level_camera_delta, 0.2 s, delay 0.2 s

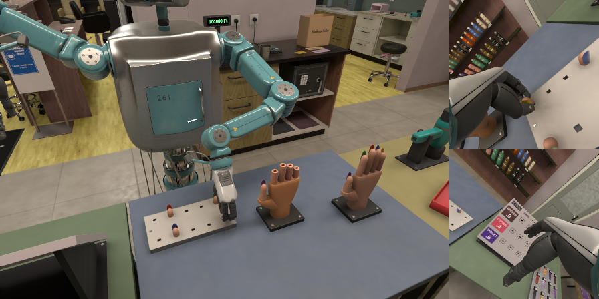R -489 274 527, 0 100 0, 36 0 -93, 96, tips 15 -12 123, 21 106 124, 4 106 125. L -7 586 542, 0 100 0, -36 0 93, 12, tips 15 -30 124, 21 -58 125, 4 -56 126. Base. Camera 1431, -1 56 83, 100 1 0

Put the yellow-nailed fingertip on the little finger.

R500500500 L517426504500500500488t500496499i500503499m500502499 B500500500
